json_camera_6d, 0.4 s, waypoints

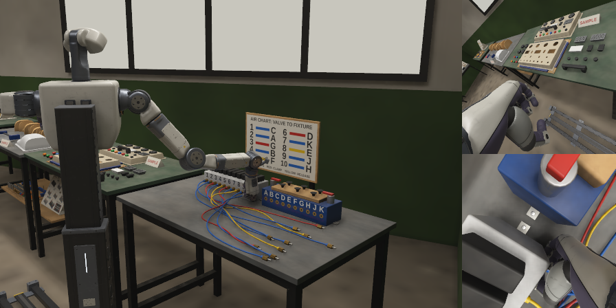R 76 208 2188, -45 50 74, 45 84 -29, 0, tips 15 37 103, 18 59 109, 7 45 63, -11 43 56, -22 42 51. L -929 -88 2212, 0 97 23, 15 22 -96, 15, tips 17 -25 106, 17 -68 107, 6 -44 74, -10 -40 66, -21 -39 60. Base. Camera 728, 0 -97 -22
{"right": {"position": [0.076, 0.208, 2.188], "rotation": [0.768, -0.202, 0.608, 0.452, 0.843, -0.291], "gripper": 0.000, "thumb": [0.015, 0.037, 0.103], "index": [0.018, 0.059, 0.109], "middle": [0.007, 0.045, 0.063], "ring": [-0.011, 0.043, 0.056], "little": [-0.022, 0.042, 0.051]}, "left": {"position": [-0.929, -0.088, 2.212], "rotation": [0.988, -0.038, 0.147, 0.152, 0.222, -0.963], "gripper": 0.015, "thumb": [0.017, -0.025, 0.106], "index": [0.017, -0.068, 0.107], "middle": [0.006, -0.044, 0.074], "ring": [-0.010, -0.040, 0.066], "little": [-0.021, -0.039, 0.060]}, "base": [0.000, 0.000, 0.000]}

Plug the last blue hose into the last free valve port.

{"right": {"position": [0.081, 0.208, 2.191], "rotation": [0.765, -0.209, 0.609, 0.436, 0.864, -0.251], "gripper": 0.000, "thumb": [0.021, 0.058, 0.090], "index": [0.024, 0.034, 0.089], "middle": [0.007, 0.045, 0.063], "ring": [-0.010, 0.042, 0.056], "little": [-0.022, 0.042, 0.051]}, "left": {"position": [-0.925, -0.089, 2.212], "rotation": [0.988, -0.035, 0.148, 0.152, 0.222, -0.963], "gripper": 0.016, "thumb": [0.016, -0.025, 0.106], "index": [0.017, -0.069, 0.107], "middle": [0.006, -0.044, 0.075], "ring": [-0.010, -0.040, 0.066], "little": [-0.021, -0.039, 0.060]}, "base": [0.000, 0.000, 0.000]}
